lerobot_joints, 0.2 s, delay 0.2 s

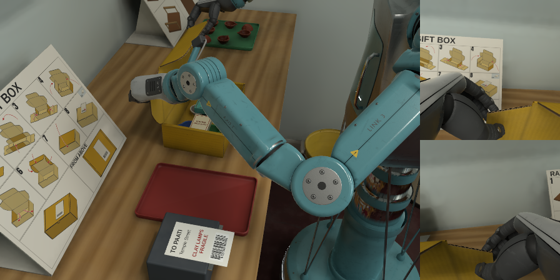R joints 66 55 -70 111 33 -47 108, 580 -172 190, 28 65 -71, 92 -40 0, 14, tips 16 32 125, 21 63 125, 4 60 126. L joints 44 37 -32 102 43 -58 69, 602 159 191, 20 -68 -70, -96 -28 0, 15, tips 15 -32 124, 21 -63 125, 4 -61 125. Torso joints 314. Base. Camera 311 893 700, 16 -76 -64, -98 -21 0
{"right_j1.pos": 66.4, "right_j2.pos": 55.2, "right_j3.pos": -70.4, "right_j4.pos": 111.4, "right_j5.pos": 33.4, "right_j6.pos": -47.1, "right_j7.pos": 108.3, "right_grip.pos": 15, "right_thumb_x.pos": 15.5, "right_thumb_y.pos": 32.4, "right_thumb_z.pos": 124.5, "right_index_x.pos": 20.8, "right_index_y.pos": 63.0, "right_index_z.pos": 125.1, "right_middle_x.pos": 4.2, "right_middle_y.pos": 60.2, "right_middle_z.pos": 125.6, "left_j1.pos": 43.8, "left_j2.pos": 36.9, "left_j3.pos": -32.1, "left_j4.pos": 102.4, "left_j5.pos": 42.8, "left_j6.pos": -57.5, "left_j7.pos": 69.2, "left_grip.pos": 16, "left_thumb_x.pos": 15.0, "left_thumb_y.pos": -31.7, "left_thumb_z.pos": 124.3, "left_index_x.pos": 21.2, "left_index_y.pos": -62.6, "left_index_z.pos": 125.2, "left_middle_x.pos": 4.2, "left_middle_y.pos": -60.7, "left_middle_z.pos": 125.4, "t1.pos": 314.3, "forward.pos": 0.0, "left.pos": 0.0, "turn_left.pos": 0.0}

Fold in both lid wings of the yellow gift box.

{"right_j1.pos": 65.8, "right_j2.pos": 54.7, "right_j3.pos": -70.0, "right_j4.pos": 112.1, "right_j5.pos": 31.5, "right_j6.pos": -48.8, "right_j7.pos": 110.2, "right_grip.pos": 0, "right_thumb_x.pos": 15.5, "right_thumb_y.pos": 38.7, "right_thumb_z.pos": 124.5, "right_index_x.pos": 20.8, "right_index_y.pos": 56.5, "right_index_z.pos": 125.2, "right_middle_x.pos": 4.2, "right_middle_y.pos": 52.5, "right_middle_z.pos": 125.3, "left_j1.pos": 43.3, "left_j2.pos": 36.6, "left_j3.pos": -32.0, "left_j4.pos": 103.0, "left_j5.pos": 41.1, "left_j6.pos": -58.0, "left_j7.pos": 70.7, "left_grip.pos": 3, "left_thumb_x.pos": 15.1, "left_thumb_y.pos": -38.0, "left_thumb_z.pos": 124.3, "left_index_x.pos": 21.2, "left_index_y.pos": -55.7, "left_index_z.pos": 125.2, "left_middle_x.pos": 4.2, "left_middle_y.pos": -52.7, "left_middle_z.pos": 125.5, "t1.pos": 314.4, "forward.pos": -0.1, "left.pos": -0.2, "turn_left.pos": 0.0}
